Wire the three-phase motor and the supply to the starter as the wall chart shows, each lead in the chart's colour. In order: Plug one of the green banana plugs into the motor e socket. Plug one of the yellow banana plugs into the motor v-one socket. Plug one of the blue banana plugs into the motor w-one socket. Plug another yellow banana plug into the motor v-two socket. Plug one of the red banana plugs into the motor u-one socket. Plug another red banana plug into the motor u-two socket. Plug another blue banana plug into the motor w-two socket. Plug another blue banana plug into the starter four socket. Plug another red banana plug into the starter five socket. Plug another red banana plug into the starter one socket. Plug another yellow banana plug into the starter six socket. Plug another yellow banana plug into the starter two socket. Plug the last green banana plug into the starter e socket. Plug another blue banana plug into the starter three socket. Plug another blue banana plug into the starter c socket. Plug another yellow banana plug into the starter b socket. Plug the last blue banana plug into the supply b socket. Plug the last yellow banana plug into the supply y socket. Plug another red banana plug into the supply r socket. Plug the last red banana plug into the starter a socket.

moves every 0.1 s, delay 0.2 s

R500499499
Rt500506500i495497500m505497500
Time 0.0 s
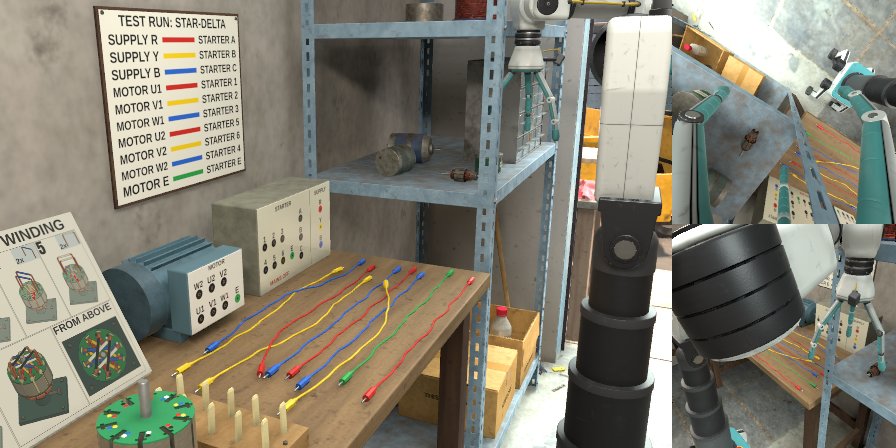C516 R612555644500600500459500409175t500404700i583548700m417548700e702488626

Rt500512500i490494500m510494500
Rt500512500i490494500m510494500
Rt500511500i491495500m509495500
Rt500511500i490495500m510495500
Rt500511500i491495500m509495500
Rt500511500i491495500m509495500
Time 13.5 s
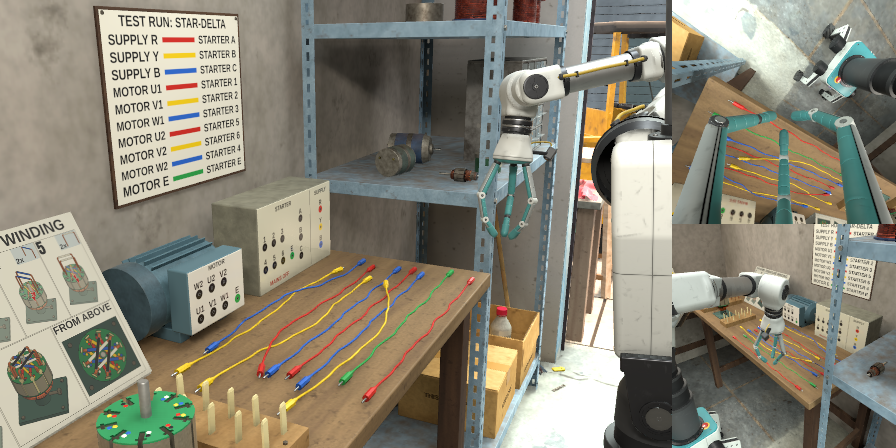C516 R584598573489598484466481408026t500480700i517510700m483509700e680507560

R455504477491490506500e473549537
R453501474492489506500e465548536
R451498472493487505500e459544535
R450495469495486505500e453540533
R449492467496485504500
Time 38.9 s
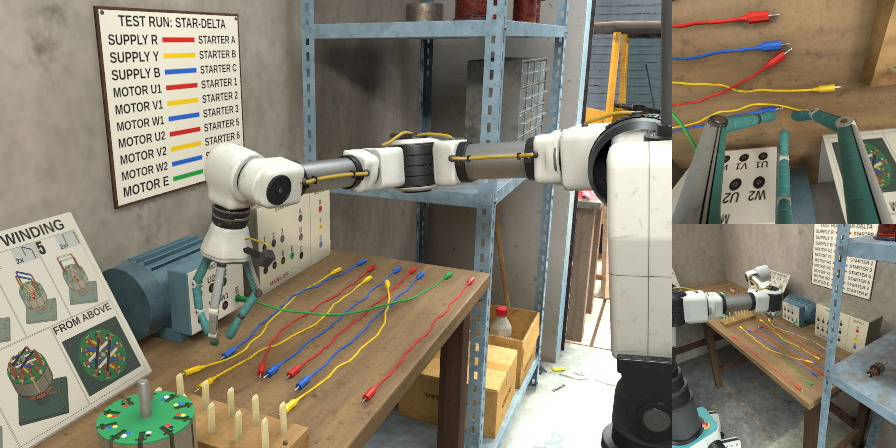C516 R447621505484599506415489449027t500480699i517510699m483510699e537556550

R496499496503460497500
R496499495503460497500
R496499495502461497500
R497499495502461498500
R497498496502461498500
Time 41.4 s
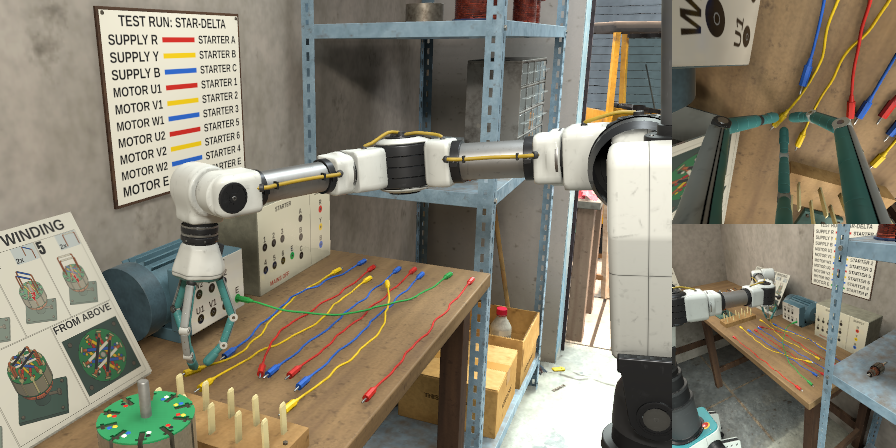C516 R440629496493600493577501436015t500485699i512507699m488507699e530554538

Rt500496503i506503503m493503503
Rt500497502i504501502m496501502
Rt500503499i496496499m503497499
Rt500511495i488492495m515491493
Rt500518493i480487491m522487490
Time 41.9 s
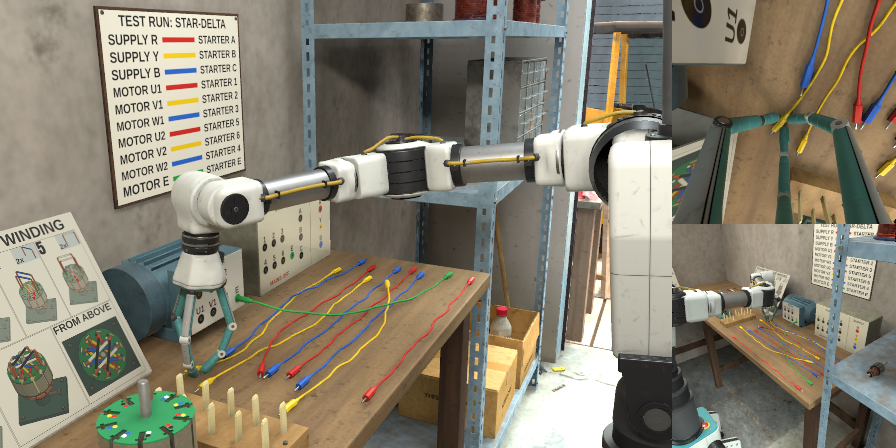C516 R440632495492600494576502436013t500485699i509506698m489507699e530556537

Rm516488492
Rm511488495
Rt500517494i483487492
hold
Ri484486492m510487495
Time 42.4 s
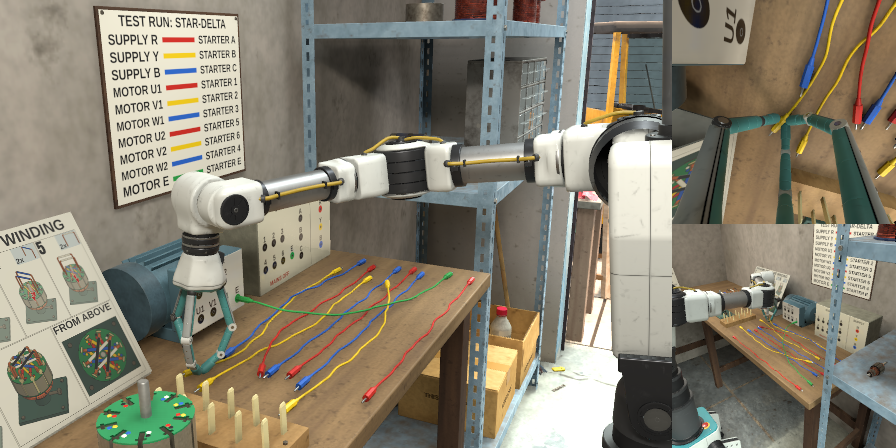C516 R440632496492600494576502436006t500487698i507505697m496505697e530556537

R500502498
R500499498
R500495498i484485492m509486495
R501487498
R503478500
R507470504500506500500t500518493i487485492m510487494
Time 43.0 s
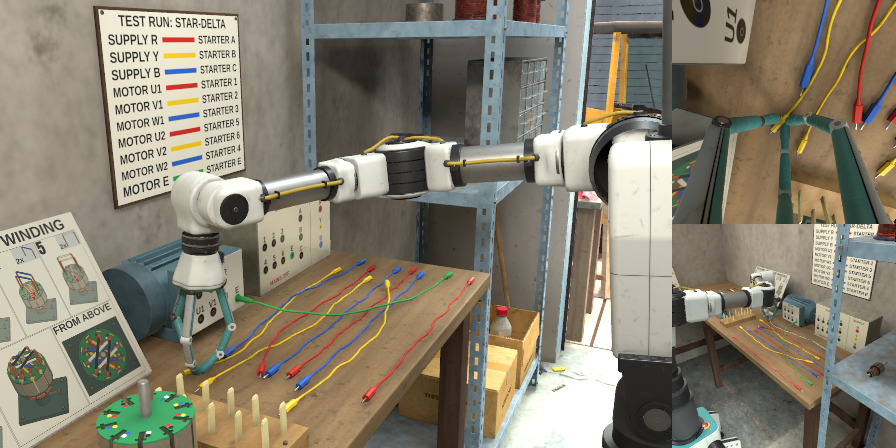C516 R440632495492600494576502436005t500486698i506505697m496504697e530556537

R512466509501514500500e507482517
R516467513501523501500
R519471516502529502500
R521478518502532503500
R521484519501533504500
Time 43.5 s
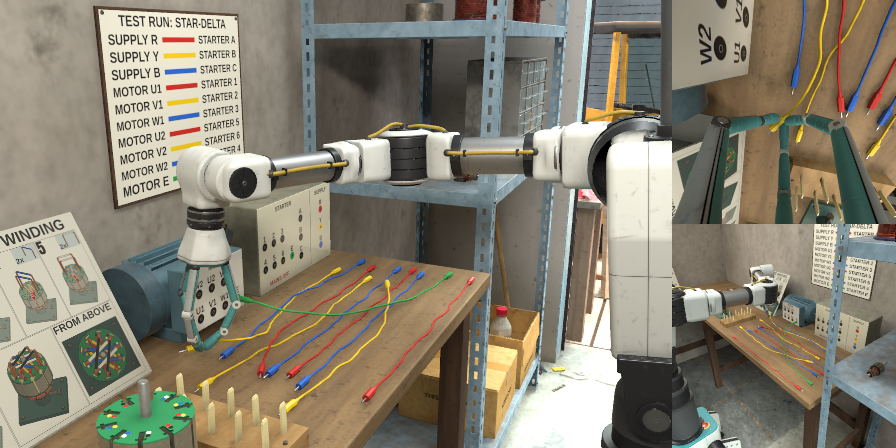C516 R443621498491600496567503426005t500486698i505504697m495503698e532550543

R521490520501533504500i488484492m509487494
R520493520501533504500
R518498521500533505500e517501521
R516501521500533505500m507488495
R513505523499533506500
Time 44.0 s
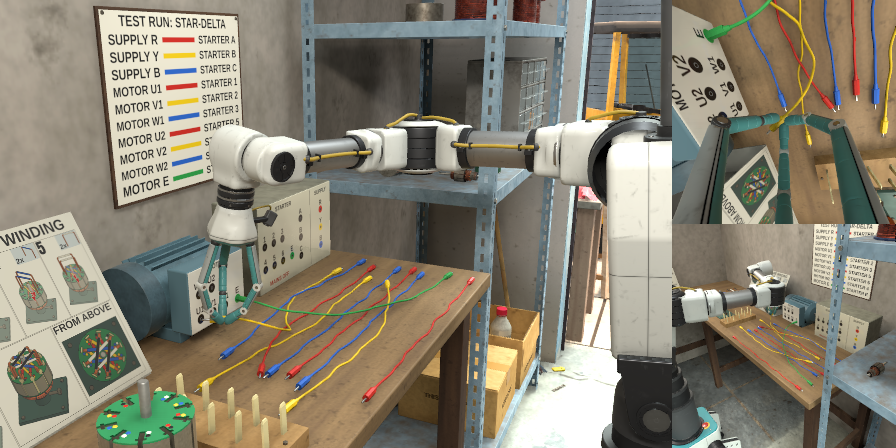C516 R451614508485599504524507403005t500485698i506504697m495503697e539548555

R510509523498532505500
R503513523498526504500
R497514521498520503500
R491513517499512502500i489484493m506488496
R488512513
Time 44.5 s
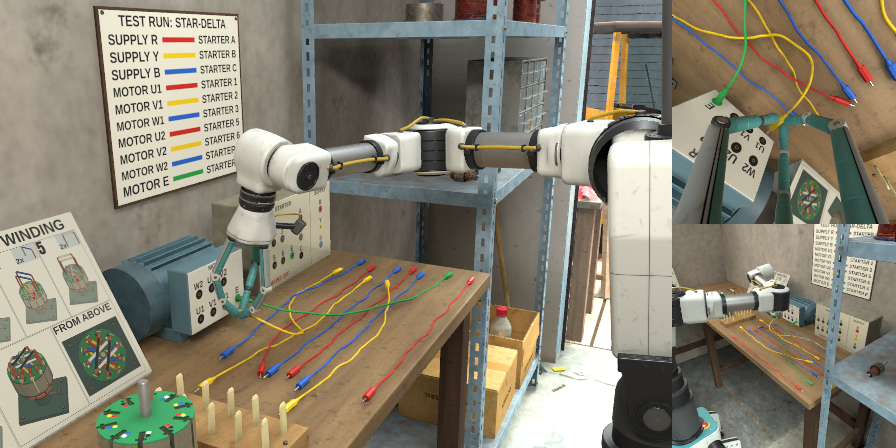C516 R455617518480598510477505403005t500485698i506504697m495503697e546551562

R490508508
hold
Ri490483492m505488496
hold
R501499499
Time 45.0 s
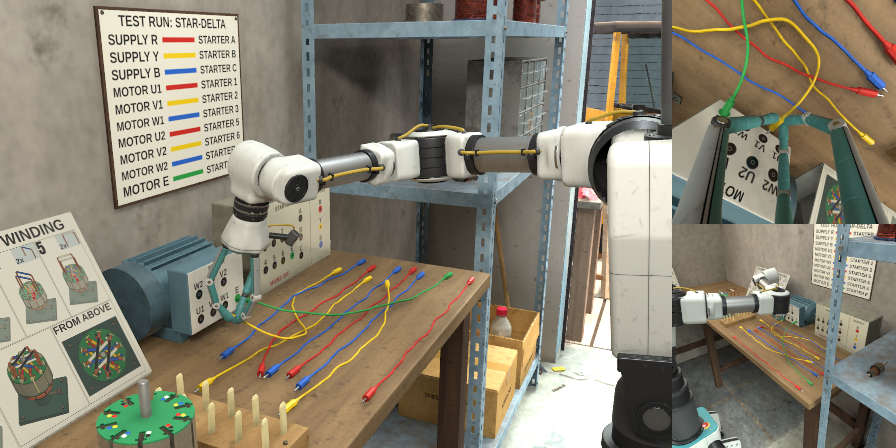C516 R451622524480597511467504406005t500485698i505503697m494503697e546554562

hold
hold
R497499501501496500500i491483493m505489497
R494499503502493500500
R492499503502493500500
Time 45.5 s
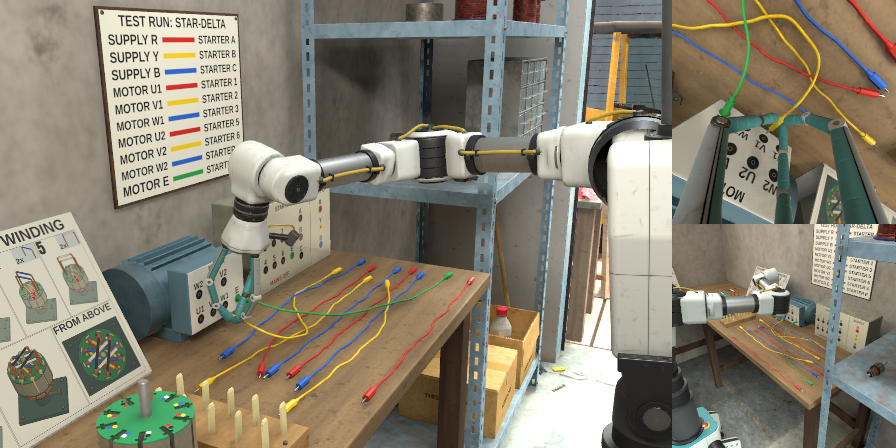C516 R451622524480597511467504406006t500485698i505503697m494502697e546554562

R493499502
R495498502
R496498502
R496496501
R496496501
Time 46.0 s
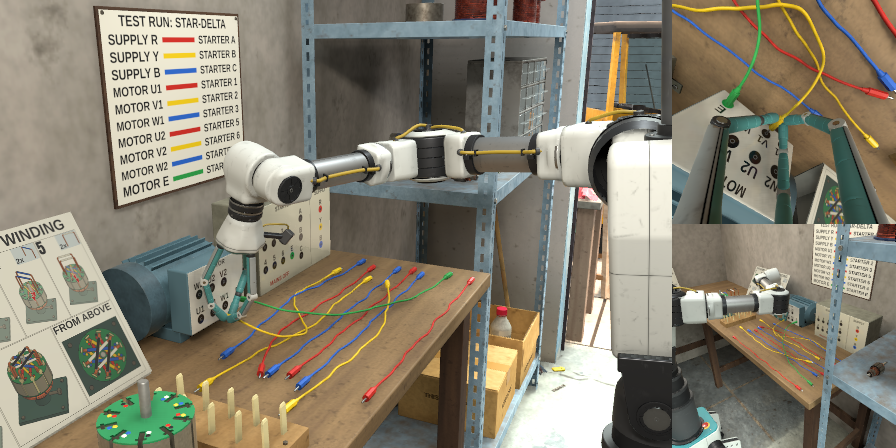C516 R448622526479597511473505404006t500485698i506503697m494502698e545554561

R495496502t501520492i490484493m504489497
R495497502
R495497502
hold
hold
